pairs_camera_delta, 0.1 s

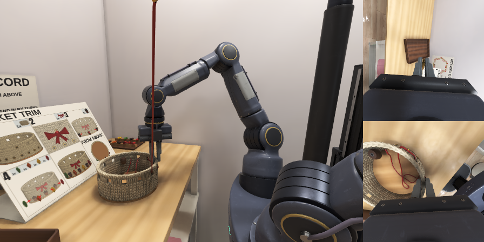R -94 133 649, 0 98 20, 94 -7 34, 11. L -10 -132 145, -76 64 -7, -64 -76 -2, 7. Base. Camera 347, 1 -98 -20

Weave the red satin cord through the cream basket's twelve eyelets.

R: position x=+0 y=+0 z=+1 rotation rx=+0.2 ry=-0.1 rz=+0.3 grip=-11 | L: position x=+0 y=+0 z=+0 rotation rx=+0.0 ry=-0.2 rz=+0.0 grip=-7 | base forward=+0 left=+0 turn_left=+0.0
